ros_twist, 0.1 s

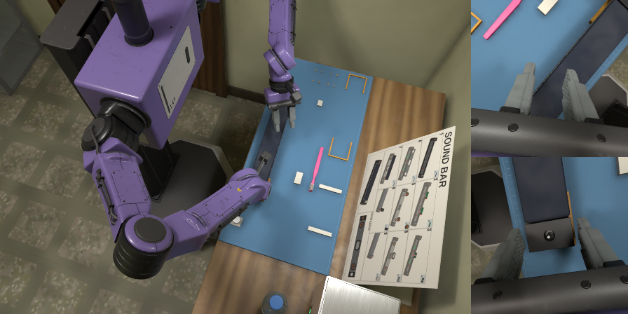R 382 -127 63, 0 40 -92, 100 0 0, 66. L 411 68 117, 25 -42 -87, -86 -52 0, 36. Base. Camera 486 -544 1160, -16 40 -90, 95 31 -2

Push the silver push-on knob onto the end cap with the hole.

right_twist: {linear: {x: 0.044, y: -0.027, z: 0.136}, angular: {x: 0.00, y: 0.00, z: -0.09}}
right_gripper: {position: 0.066}
left_twist: {linear: {x: -0.037, y: -0.185, z: 0.010}, angular: {x: 0.00, y: 0.00, z: -0.24}}
left_gripper: {position: 0.036}
cmd_vel: {linear: {x: 0.000, y: 0.000}, angular: {z: 0.00}}
